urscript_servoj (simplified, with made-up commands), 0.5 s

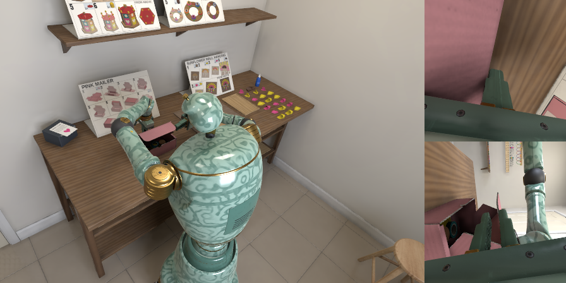R joints 59 51 -53 98 -50 76 -27, 478 -115 955, -19 98 -2, -17 -1 99, 14. L joints 110 1 -109 59 -107 87 -57, 630 1 861, 14 0 -99, 99 2 14, 0. Torso joints 217. Base. Camera -419 584 1819, 52 -57 -64, -66 -74 13
right: servoj([1.0320, 0.8953, -0.9185, 1.7052, -0.8717, 1.3198, -0.4678])
right: rq_move(222)
left: servoj([1.9250, 0.0149, -1.8944, 1.0308, -1.8671, 1.5198, -0.9934])
left: rq_move(255)
set_torso([0.217])
set_base([0.000, 0.000, 0.0000])

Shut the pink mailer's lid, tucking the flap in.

right: servoj([1.1102, 0.9556, -0.9060, 1.7337, -0.8837, 1.3595, -0.3621])
right: rq_move(237)
left: servoj([1.9243, 0.0166, -1.8941, 1.0329, -1.8687, 1.5166, -0.9910])
